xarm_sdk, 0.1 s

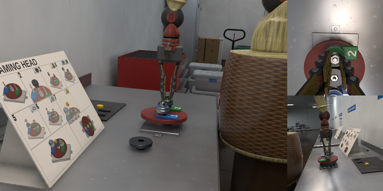R 395 12 117, 0 0 -100, -100 -6 0, 16. Camera 264 1150 373, 19 -95 -23, -98 -20 5
arm.set_servo_cartesian([395.5, 12.2, 117.3, 179.8, -0.2, -86.7])
arm.set_gripper_position(100)

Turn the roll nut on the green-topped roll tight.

arm.set_servo_cartesian([398.3, 11.8, 117.9, 180.3, -0.1, -116.7])
arm.set_gripper_position(43)
